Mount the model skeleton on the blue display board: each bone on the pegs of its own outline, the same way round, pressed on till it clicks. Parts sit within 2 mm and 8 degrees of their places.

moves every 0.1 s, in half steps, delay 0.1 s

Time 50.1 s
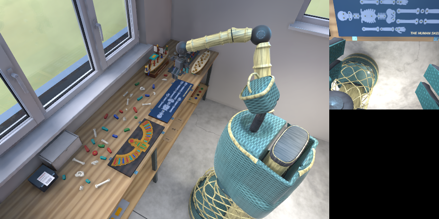C547 R532755572501600500570499572112e642658545

hold
B501500502
B502500509
R498500499 B504500518
B507500527
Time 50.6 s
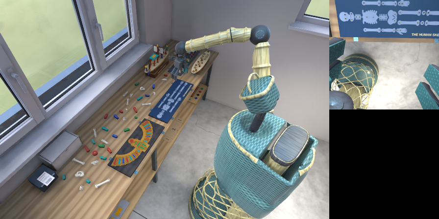C547 R529755571500600500569500573112e641658546

R496500499 B509500535
R496500499 B510500544
B512501552
R497500497 B515501558
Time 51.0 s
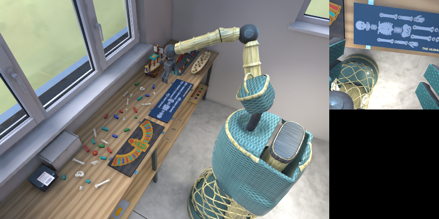C547 R509755561500600500560500580112e625658549

B516501563
B517501569
R501498496 B518501574
R499498496 B519501577
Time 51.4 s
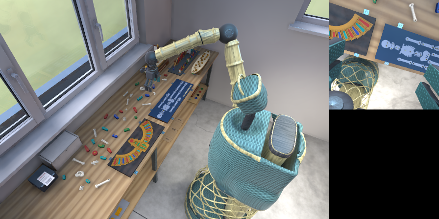C547 R477755538501600500543500590112e594658549

B520502580
B521502582
B520502581
B520502580
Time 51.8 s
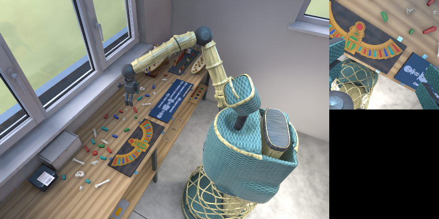C547 R445755502501600501519499598112e557658541

B520502579
B519502576
B518501573
B517501569
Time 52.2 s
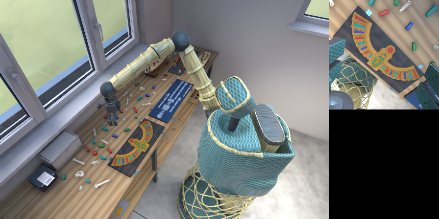C547 R424755461501600501496499600112e523658525

B516501564
B515501558
B513501551
R501498503 B511501544
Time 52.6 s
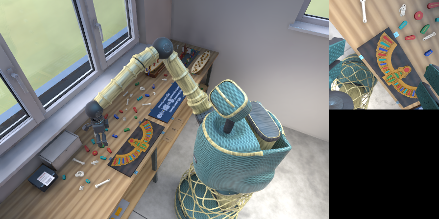C547 R415755426500600501477499597112e499658507

B509501536
B506501527
B504501519
R503498503 B502501510
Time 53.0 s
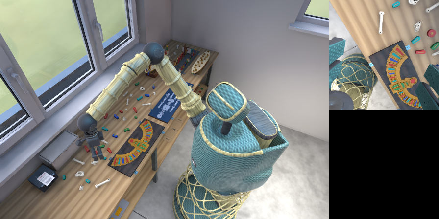C547 R412755407500600501468499595112e487658494

R501500503 B501501500
B500501492
B500501489
hold
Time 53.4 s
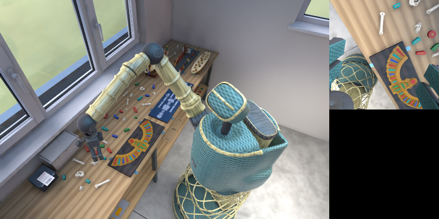C547 R412755408500600501468499595112e486658493

hold
hold
R500498500
hold
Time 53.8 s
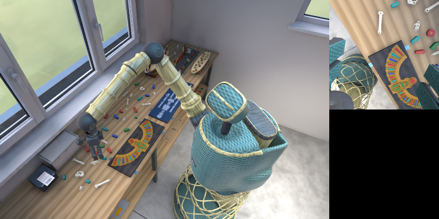C547 R412755409500600501469499595112e486658495

hold
hold
R491514495500502500473
R481534489500504500500
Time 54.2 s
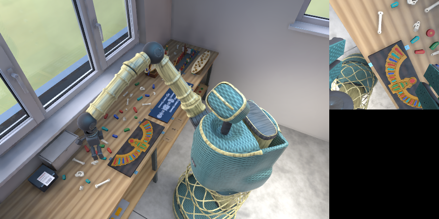C547 R412755409500600501469499595111e486658495

R466558482500506500500
R457576478500508500500
R451584476499510502500e446538460
R450588474499510502500
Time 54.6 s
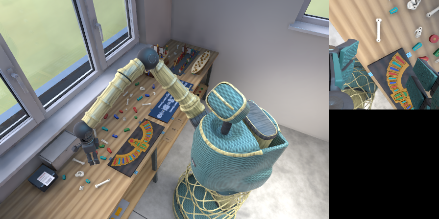C547 R404769405500600501474499597085e479662488

R448590473497510501500
R448590473499510502500
R448588473500510500500
R448590473500510500500e447560453
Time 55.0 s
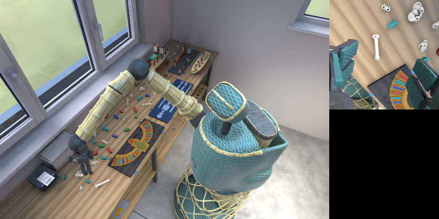C547 R392788400500600501481499598085e467672477

R447590475499510502500e447564458
R447588475499510502500
R452582474499510502500
R457576476499510502500
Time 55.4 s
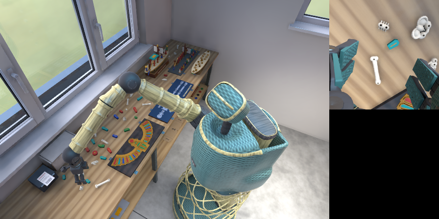C547 R381808394501600501489499599085e456686467

R464564481499508502500
R471550486499506502500
R479534488
R486522493e489522496
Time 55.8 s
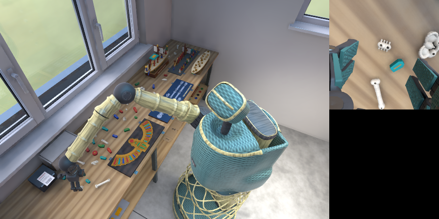C547 R374821391501600501494499600085e449697459

R492510497
hold
hold
hold
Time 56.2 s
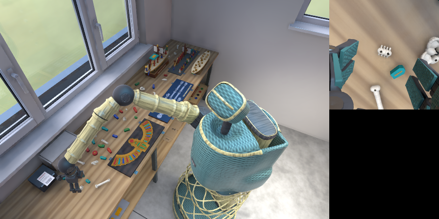C547 R372823390500600501494499600085e447700458

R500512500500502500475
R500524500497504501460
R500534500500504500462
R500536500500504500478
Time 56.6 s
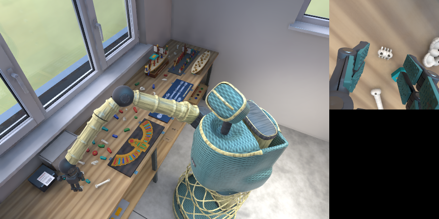C547 R372826390500600500496500600044e447701458

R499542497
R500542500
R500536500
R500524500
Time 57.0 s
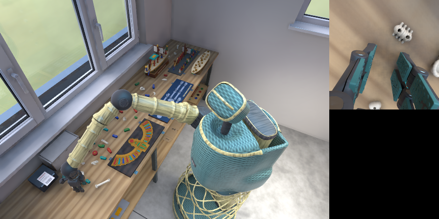C547 R372835390500600500497500600035e445706455

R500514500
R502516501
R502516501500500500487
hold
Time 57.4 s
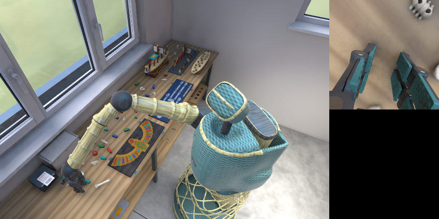C547 R372836390500600500497500600035e444707454

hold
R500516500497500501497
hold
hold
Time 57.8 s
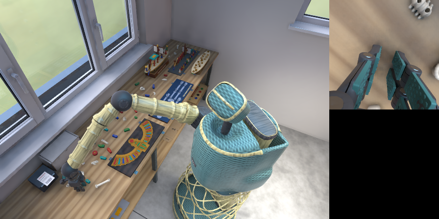C547 R372836390500600500497500600021e444707455

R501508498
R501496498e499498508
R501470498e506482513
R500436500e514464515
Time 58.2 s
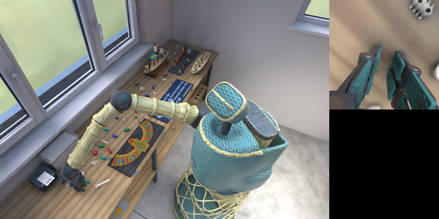C547 R372836390500600500497500600021e444707455

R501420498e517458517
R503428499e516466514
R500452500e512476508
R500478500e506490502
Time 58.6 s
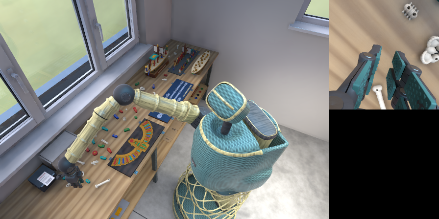C547 R372821390499600499497501600021e448699458

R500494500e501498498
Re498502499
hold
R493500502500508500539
